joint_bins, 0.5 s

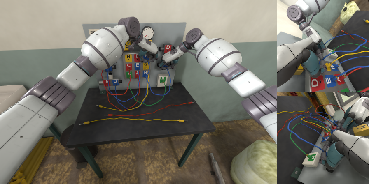R joints 106 33 -49 62 91 -78 -82, 966 -229 200, 40 2 -91, -7 100 -1, 0, tips 26 45 132, 28 68 134, 9 55 84. L joints 110 12 -53 68 71 -72 -49, 947 -96 265, 42 2 -91, -7 100 -1, 0, tips 28 -44 132, 28 -67 134, 9 -54 84. Torso joints 315. Base. Head -3 38. Camera 254 -4 557, 79 -3 -62, -4 -100 0

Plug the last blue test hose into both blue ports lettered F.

125 134 130 141 128 128 134 23 128 123 129 127 133 130 128 127 132 126 132 128 137 127 126 133 27 127 135 129 127 122 129 127 128 131 128 128 128 128 128 128
